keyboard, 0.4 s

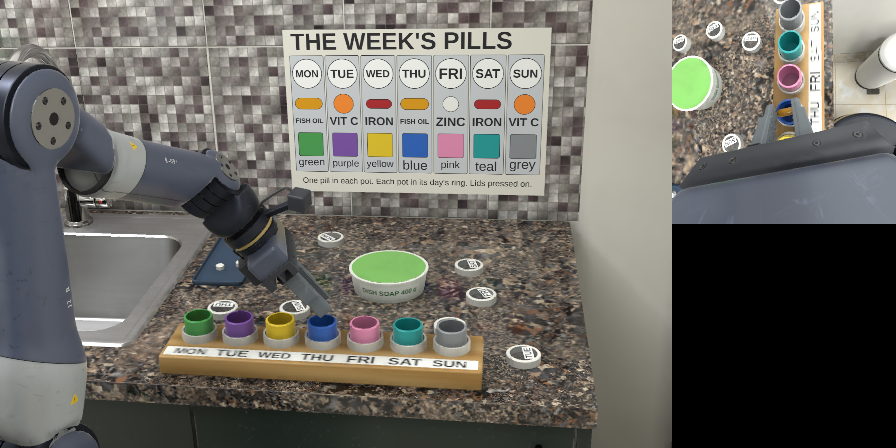R -47 586 1137, 60 80 6, 9 1 -100, 23. Base. Camera 1535, -2 39 92, 100 4 0

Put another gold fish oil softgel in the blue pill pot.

> d1 f8 s2 x23
